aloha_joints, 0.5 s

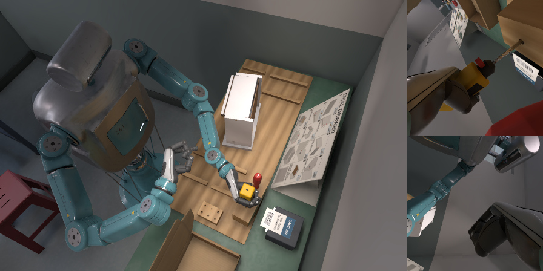R joints 70 39 -43 94 -37 57 63, 508 -55 414, 46 85 -26, -72 53 45, 0, tips 22 44 81, 17 48 124, 6 44 75. L joints 69 2 -76 56 -46 -27 21, 737 -45 215, 98 19 -3, -19 98 -9, 0, tips 20 -56 99, 21 -52 113, 5 -43 99. Torso joints 306. Base. Camera 795 -371 1172, -32 42 -85, 88 46 -11
[1.210, 0.034, -1.324, 0.971, -0.795, -0.465, 0.371, 0.00, 0.020, -0.056, 0.099, 0.021, -0.052, 0.113, 0.005, -0.043, 0.099, 1.216, 0.685, -0.749, 1.634, -0.649, 0.992, 1.093, 0.00, 0.022, 0.044, 0.081, 0.017, 0.048, 0.124, 0.006, 0.044, 0.075, 0.306, 0.000, 0.000, 0.000]

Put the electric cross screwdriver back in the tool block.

[1.166, 0.002, -1.298, 0.895, -0.945, -0.435, 0.482, 0.00, 0.025, -0.081, 0.077, 0.021, -0.036, 0.101, 0.006, -0.030, 0.083, 1.215, 0.686, -0.749, 1.637, -0.650, 0.991, 1.094, 0.00, 0.022, 0.044, 0.081, 0.017, 0.047, 0.125, 0.006, 0.044, 0.075, 0.306, 0.000, 0.000, 0.000]
